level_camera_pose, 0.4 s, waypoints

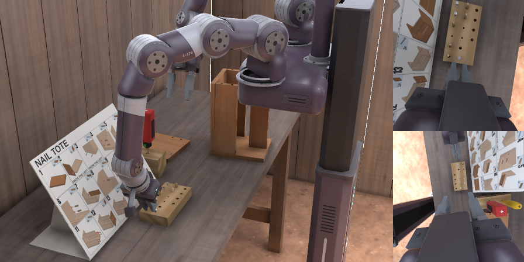R -52 578 1495, -13 90 -41, -95 0 31, 46. L -131 827 1289, 18 85 49, 93 2 -37, 13. Base. Camera 1663, 0 42 91, 100 0 0
R487644624487590459405500531046 L467707572518585549593502463013 B500500500

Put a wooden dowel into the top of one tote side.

R487631624 L467694572518585549593501463013
